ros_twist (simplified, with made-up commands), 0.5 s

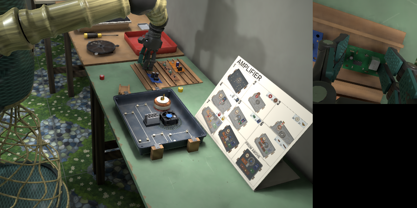R 691 208 36, -22 -4 -97, -17 99 0, 60. Base. Camera 365 -1292 822, 22 80 -55, 98 -21 8

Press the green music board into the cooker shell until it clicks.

twist: {linear: {x: 0.000, y: 0.000, z: -0.003}, angular: {x: 0.00, y: 0.01, z: -0.01}}
gripper: {position: 0.041}
cmd_vel: {linear: {x: 0.000, y: 0.000}, angular: {z: 0.000}}
